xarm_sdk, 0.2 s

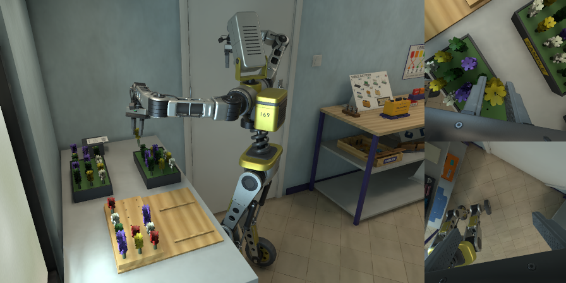R 297 -358 475, 0 0 -100, 0 -100 0, 110. L 498 304 242, -3 26 -96, 99 10 0, 28. Base. Camera -467 1410 839, 41 -81 -41, -89 -45 0
right.set_servo_cartesian([297.2, -358.3, 474.8, 180.0, -0.1, 0.0])
right.set_gripper_position(850)
left.set_servo_cartesian([497.9, 304.2, 241.9, -179.8, -15.2, 95.8])
left.set_gripper_position(219)
base.move(0.0, 0.0, 0.0)

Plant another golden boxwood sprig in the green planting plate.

right.set_servo_cartesian([297.1, -358.3, 474.8, 180.0, -0.1, 0.1])
left.set_servo_cartesian([528.1, 261.9, 245.1, -180.0, -15.1, 95.8])
left.set_gripper_position(139)
base.move(-0.1, 0.0, 0.0)
